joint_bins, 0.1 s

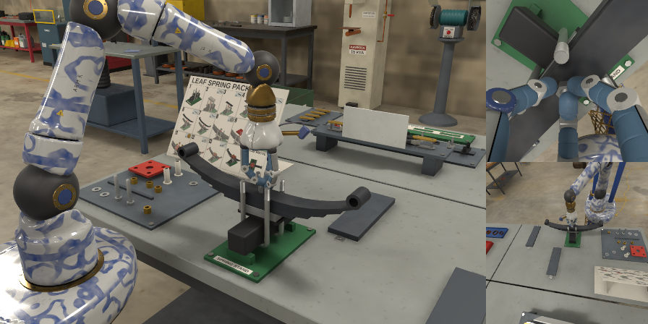R joints -4 21 -43 102 16 62 126, 431 -224 1024, 0 -1 -100, -99 -16 0, 8, tips 0 -20 149, 14 1 147, 2 0 138. Torso joints 528. Base. Camera -306 -750 1441, 73 57 -38, 61 -79 -2

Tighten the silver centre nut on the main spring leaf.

127 126 127 126 127 129 129 50 128 139 129 130 129 129 127 128 129 128 128 128 128
